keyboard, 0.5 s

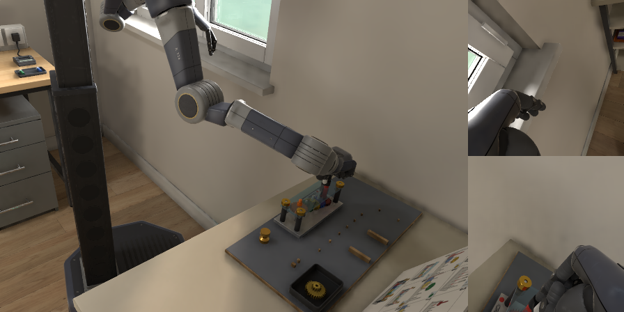R 297 567 841, 17 94 31, 67 -34 66, 0, tips 21 45 80, 17 48 124, 6 43 74, -10 40 66, -23 39 60. L -107 419 1400, -17 98 -1, -98 -17 -7, 96, tips 15 12 123, 21 -106 124, 4 -106 125, -13 -107 122, -28 -104 102. Base. Camera 671, 4 53 85, 100 -8 0

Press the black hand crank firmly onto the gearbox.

R> r18 s1 index 0 4 1 L> s1
